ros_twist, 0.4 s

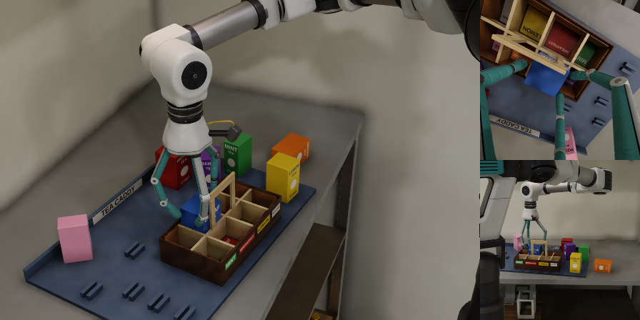R 450 -331 98, -1 3 -100, 61 79 1, 67, tips 0 -68 199, 23 13 199, -22 13 200. Base. Camera 445 659 869, -7 -83 -55, -100 9 0

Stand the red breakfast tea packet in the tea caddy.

twist: {linear: {x: 0.004, y: -0.010, z: 0.049}, angular: {x: 0.00, y: 0.00, z: 0.00}}
gripper: {position: 0.068}
thumb: {thumb_x: 0.000, thumb_y: 0.000, thumb_z: 0.000}
index: {index_x: 0.000, index_y: 0.000, index_z: 0.000}
middle: {middle_x: 0.000, middle_y: 0.000, middle_z: 0.000}
cmd_vel: {linear: {x: 0.000, y: 0.000}, angular: {z: 0.000}}
